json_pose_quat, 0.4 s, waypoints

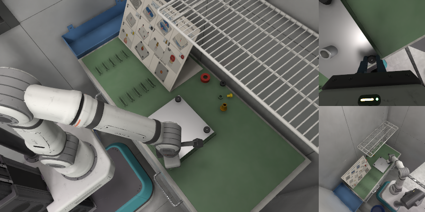R 362 -257 59, 0 0 -100, -48 -88 0, 24. Base. Camera 262 -434 868, 21 41 -89, 80 -60 -9
{"arm": {"position": [0.362, -0.257, 0.059], "rotation": [0.001, -0.969, 0.247, -0.002], "gripper": 0.024}, "base": [0.000, 0.000, 0.000]}

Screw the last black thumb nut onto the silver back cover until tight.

{"arm": {"position": [0.362, -0.257, 0.060], "gripper": 0.032}}
